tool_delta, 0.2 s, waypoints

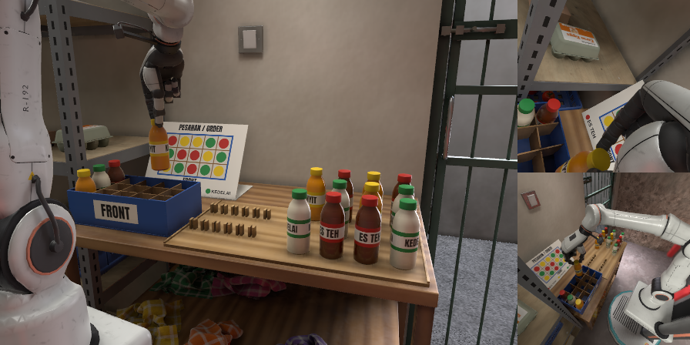R -272 111 1012, 1 100 -1, -45 1 89, 12, tips 21 42 176, 22 88 178, 9 64 89, -14 61 80, -31 59 72. Camera 379, 0 25 97, 100 0 0

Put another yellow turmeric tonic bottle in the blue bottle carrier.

R535541498499500500488t502521494i503480493m500500500r500500500l501500500
